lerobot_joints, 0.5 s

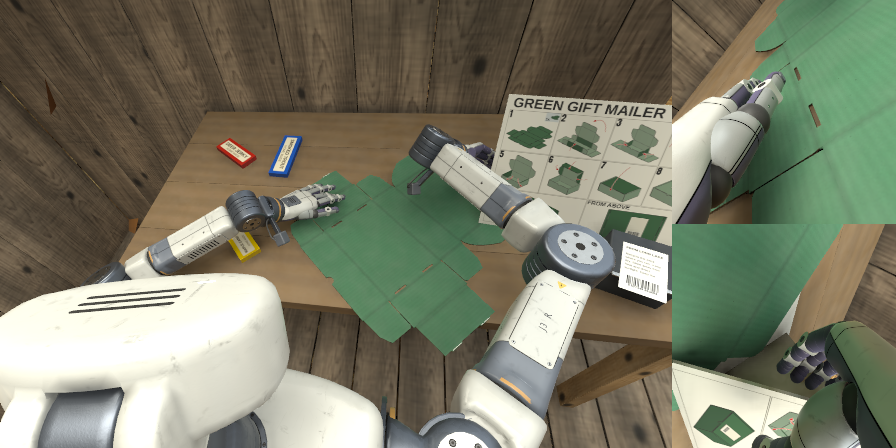R joints 84 34 -85 76 33 -101 3, 659 -366 894, -23 -87 -45, 90 -2 -43, 57, tips 15 11 124, 21 83 126, 4 83 125, -12 83 121, -27 85 109. L joints 52 40 -59 106 51 -51 16, 582 68 795, 18 -17 -97, -70 66 -25, 21, tips 55 -104 74, 27 -143 97, 6 -135 118, -18 -146 96, -40 -123 85. Torso joints 563. Base. Camera 44 -145 1533, 58 17 -80, 15 -98 -10
{"right_j1.pos": 84.2, "right_j2.pos": 34.2, "right_j3.pos": -84.8, "right_j4.pos": 75.8, "right_j5.pos": 33.4, "right_j6.pos": -101.4, "right_j7.pos": 3.0, "right_grip.pos": 59, "right_thumb_x.pos": 15.0, "right_thumb_y.pos": 10.7, "right_thumb_z.pos": 124.2, "right_index_x.pos": 20.9, "right_index_y.pos": 82.9, "right_index_z.pos": 125.7, "right_middle_x.pos": 3.6, "right_middle_y.pos": 82.7, "right_middle_z.pos": 125.0, "right_ring_x.pos": -12.5, "right_ring_y.pos": 83.0, "right_ring_z.pos": 121.3, "right_little_x.pos": -27.3, "right_little_y.pos": 85.1, "right_little_z.pos": 109.0, "left_j1.pos": 52.2, "left_j2.pos": 40.2, "left_j3.pos": -59.3, "left_j4.pos": 106.1, "left_j5.pos": 51.4, "left_j6.pos": -50.9, "left_j7.pos": 15.6, "left_grip.pos": 21, "left_thumb_x.pos": 55.3, "left_thumb_y.pos": -103.9, "left_thumb_z.pos": 74.2, "left_index_x.pos": 26.6, "left_index_y.pos": -143.3, "left_index_z.pos": 96.9, "left_middle_x.pos": 6.4, "left_middle_y.pos": -135.5, "left_middle_z.pos": 117.9, "left_ring_x.pos": -17.7, "left_ring_y.pos": -145.8, "left_ring_z.pos": 96.2, "left_little_x.pos": -40.2, "left_little_y.pos": -122.9, "left_little_z.pos": 84.8, "t1.pos": 562.5, "forward.pos": 0.0, "left.pos": 0.0, "turn_left.pos": 0.0}

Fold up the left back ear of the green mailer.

{"right_j1.pos": 84.2, "right_j2.pos": 34.2, "right_j3.pos": -84.9, "right_j4.pos": 75.8, "right_j5.pos": 33.4, "right_j6.pos": -101.3, "right_j7.pos": 3.0, "right_grip.pos": 60, "right_thumb_x.pos": 15.1, "right_thumb_y.pos": 10.6, "right_thumb_z.pos": 124.8, "right_index_x.pos": 20.8, "right_index_y.pos": 83.1, "right_index_z.pos": 125.7, "right_middle_x.pos": 3.7, "right_middle_y.pos": 82.9, "right_middle_z.pos": 125.1, "right_ring_x.pos": -12.5, "right_ring_y.pos": 83.2, "right_ring_z.pos": 121.4, "right_little_x.pos": -27.4, "right_little_y.pos": 85.0, "right_little_z.pos": 109.7, "left_j1.pos": 52.4, "left_j2.pos": 40.1, "left_j3.pos": -59.4, "left_j4.pos": 106.0, "left_j5.pos": 51.5, "left_j6.pos": -51.2, "left_j7.pos": 15.6, "left_grip.pos": 30, "left_thumb_x.pos": 55.3, "left_thumb_y.pos": -103.8, "left_thumb_z.pos": 74.2, "left_index_x.pos": 26.7, "left_index_y.pos": -143.1, "left_index_z.pos": 97.1, "left_middle_x.pos": 4.6, "left_middle_y.pos": -153.2, "left_middle_z.pos": 101.8, "left_ring_x.pos": -17.1, "left_ring_y.pos": -144.5, "left_ring_z.pos": 97.3, "left_little_x.pos": -40.2, "left_little_y.pos": -122.8, "left_little_z.pos": 84.9, "t1.pos": 562.7, "forward.pos": 0.1, "left.pos": 0.0, "turn_left.pos": 0.0}
